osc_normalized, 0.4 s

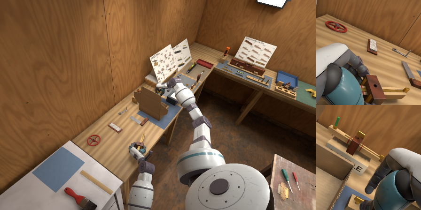R 183 -1065 106, 8 -5 -100, 80 -60 9, 6, tips 21 39 153, 24 77 155, 9 55 93. L 356 -529 32, -26 -79 -55, -95 30 0, 50, tips 22 -22 153, 29 -92 154, 6 -92 154. Base. Camera 370 128 1191, -11 -69 -72, -99 5 11

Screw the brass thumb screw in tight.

[0.065, -0.072, -0.156, 0.002, 0.000, 0.035, 0.89, 0.000, 0.000, 0.000, 0.000, 0.000, 0.000, 0.000, 0.000, 0.000, 0.000, 0.000, 0.000, 0.000, 0.000, 0.000, 0.42, 0.000, 0.000, 0.000, 0.000, 0.000, 0.000, 0.000, 0.000, 0.000, 0.000, 0.000, 0.000]
